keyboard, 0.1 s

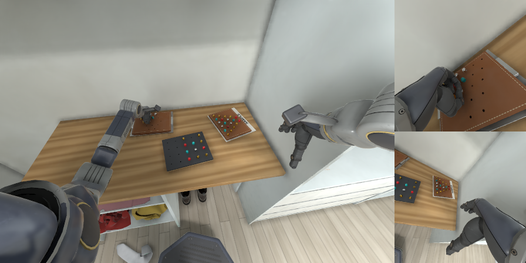R 246 323 239, -1 100 0, 18 0 98, 96, tips 15 -12 123, 21 106 124, 4 106 125, -13 107 122, -28 104 102. L -279 599 610, 0 100 5, 13 5 -99, 0, tips 16 -42 103, 20 -52 105, 6 -44 68, -9 -40 61, -21 -40 55. Base. Camera 621, 0 75 66, 100 0 0

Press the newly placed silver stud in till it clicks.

L> middle 0 0 -1
